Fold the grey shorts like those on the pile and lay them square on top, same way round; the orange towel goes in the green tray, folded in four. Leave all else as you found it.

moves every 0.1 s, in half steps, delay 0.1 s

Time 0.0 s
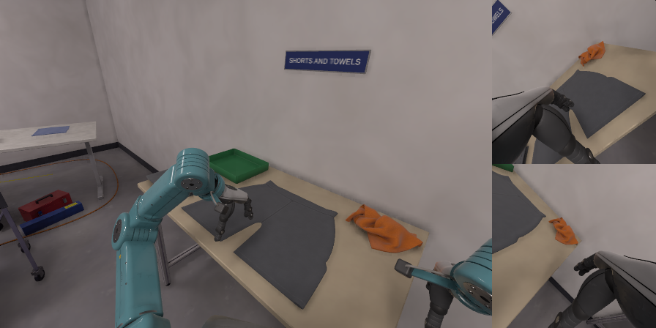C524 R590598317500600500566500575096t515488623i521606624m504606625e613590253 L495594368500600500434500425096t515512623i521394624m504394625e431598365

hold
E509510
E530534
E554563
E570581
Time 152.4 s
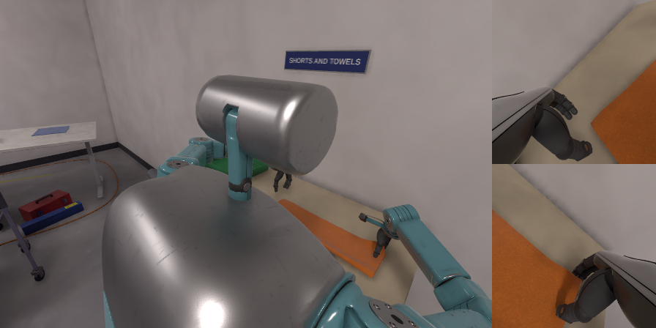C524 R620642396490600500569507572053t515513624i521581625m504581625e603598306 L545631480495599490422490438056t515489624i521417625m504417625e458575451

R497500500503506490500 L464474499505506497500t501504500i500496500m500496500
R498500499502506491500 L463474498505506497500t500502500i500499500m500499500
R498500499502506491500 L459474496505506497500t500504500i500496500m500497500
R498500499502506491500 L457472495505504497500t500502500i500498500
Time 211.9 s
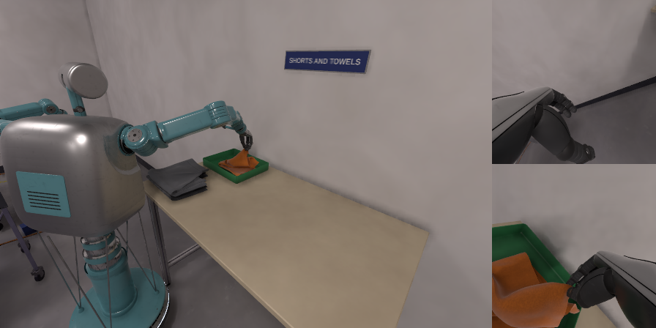C524 R503614560502600498563500577000t513546622i520559626m504549622e474546473 L259602571502600509473509404068t515495624i521412625m504412625e211566484

R493488516503496503500
R493490513504496501500
R496494510
R499498504
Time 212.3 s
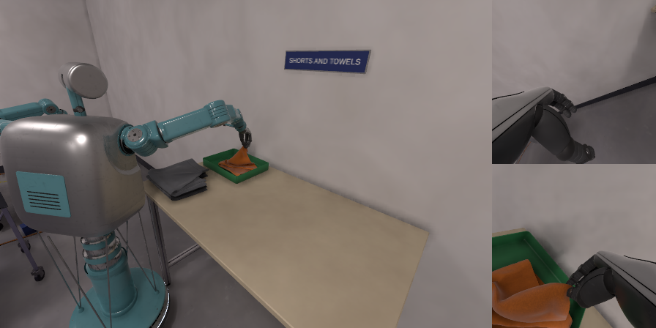C524 R502611563500600500561500580000t513546622i520559626m504549622e473545474 L259602571502600509473509404068t515495624i521412625m504412625e211566484

hold
hold
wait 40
R497500494
R496500487
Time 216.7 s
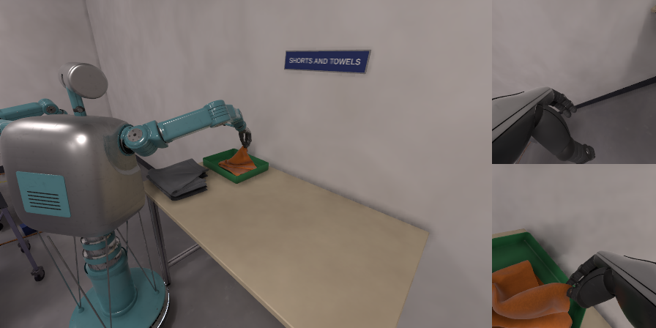C524 R501611563500600500561500580000t513546622i520559626m504549622e473545474 L259602571502600509473509404068t515495624i521412625m504412625e211566484

R494500480497502500500
R493500479
R491502477499502499500
R493502476
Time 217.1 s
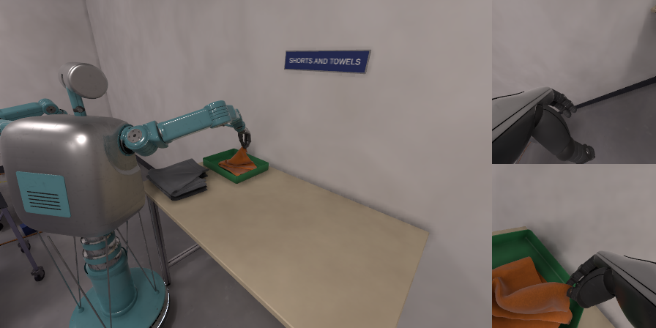C524 R500611560501600499561501579000t513546622i520559626m504549622e474545471 L259602571502600509473509404068t515495624i521412625m504412625e211566484

R491502475499502499500
R489504475497502497500
R487504473497502497500
R487504470497502497500
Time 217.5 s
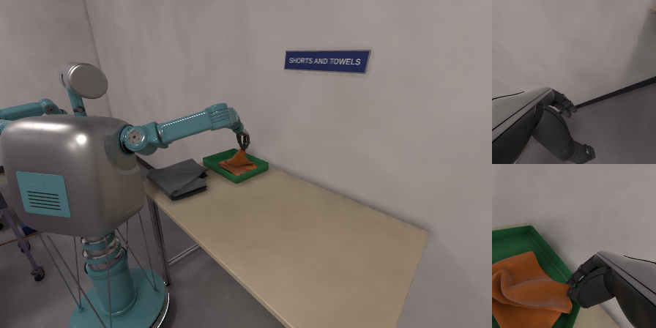C524 R498612554502600498562500578000t513546622i520559626m504549622e476546465 L259602571502600509473509404068t515495624i521412625m504412625e211566484

R487506470
R487506470500502497500
R487508470500504494500
R487510473500502494500
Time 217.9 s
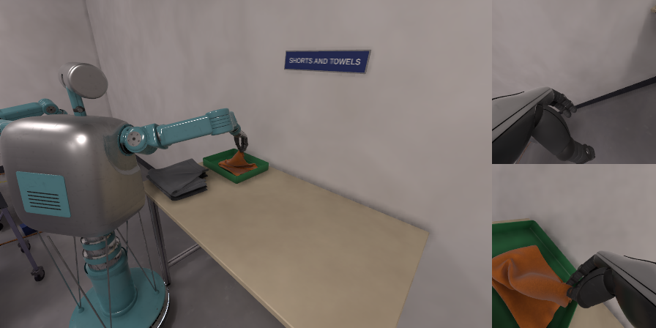C524 R496613548504600497564499577000t513546622i520559626m504549622e477550458 L259602571502600509473509404068t515495624i521412625m504412625e211566484

R487512473500502494500
R489514475501502496500
R490514476501502496500
R487514479501502496500
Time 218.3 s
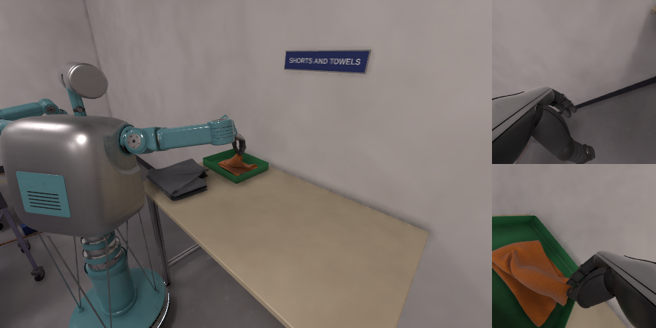C524 R493616542509600498565496576000t513546622i520559626m504549622e479558452 L259602571502600509473509404068t515495624i521412625m504412625e211566484

R487514482501502496500
R489512483501502496500
R491510486e493566487
R493510487500500497500
